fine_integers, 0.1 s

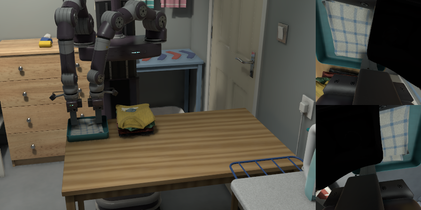R 326 -269 37, -1 0 -100, 100 0 -1, 3. L 330 -149 36, 0 0 -100, -100 0 0, 4. Base. Camera 1996 -184 792, -91 18 -38, 20 98 -1
32637,-26862,3679,-22179,-22114,121,327,32970,-14876,3567,22201,-22197,17,389,0,0,0

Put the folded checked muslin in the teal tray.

32630,-26771,3580,-22172,-22127,128,0,33014,-14876,3472,22199,-22196,21,575,0,-7,-1
